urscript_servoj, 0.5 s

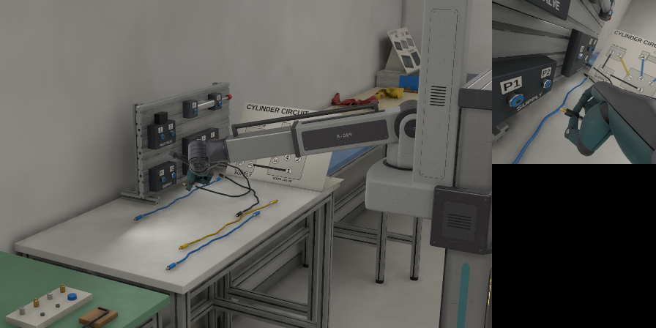R joints -17 79 192 -50 -72 117, 785 75 49, 37 -6 -93, 16 -98 13, 0, tips 18 37 103, 19 58 104, 7 32 69, -8 29 63, -17 31 56. Torso joints 697. Base. Camera -485 2124 809, 44 -86 -27, -89 -46 0
servoj([-0.2961, 1.3733, 0.192, -0.8675, -1.2507, 2.0423])
rq_move(255)
set_thumb([0.018, 0.037, 0.103])
set_index([0.019, 0.058, 0.104])
set_middle([0.007, 0.032, 0.069])
set_ring([-0.008, 0.029, 0.063])
set_little([-0.017, 0.031, 0.056])
set_torso([0.697])
set_base([0.000, 0.000, 0.0000])

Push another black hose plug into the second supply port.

servoj([-0.3277, 1.3992, 0.213, -0.9158, -1.5196, 2.0610])
rq_move(254)
set_thumb([0.021, 0.055, 0.091])
set_index([0.023, 0.040, 0.090])
set_middle([0.007, 0.032, 0.070])
set_ring([-0.008, 0.029, 0.062])
set_little([-0.017, 0.031, 0.057])
